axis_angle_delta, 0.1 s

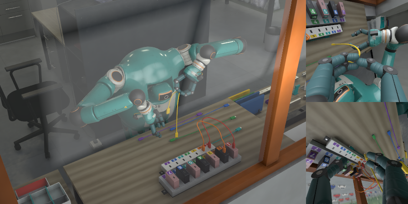R 406 -188 183, 9 42 -90, -75 63 22, 46, tips 0 -32 145, 12 31 147, -12 31 147. L 389 -65 333, 0 -70 -71, -31 -68 67, 0, tips 0 7 129, 12 -4 130, -12 -3 130. Base. Camera 1536 -898 1233, -71 43 -55, 54 84 -4

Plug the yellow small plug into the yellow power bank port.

right position: -0.2 0.8 -0.5; rotation: 0.56 0.21 -0.80 1.9; gripper: 4.6; thumb: 0.0 0.0 0.0; index: 0.0 0.1 0.0; middle: 0.0 0.0 0.0
left thumb: 0.0 -1.2 -0.8; index: 0.0 1.0 -0.6; middle: 0.0 0.9 -0.5
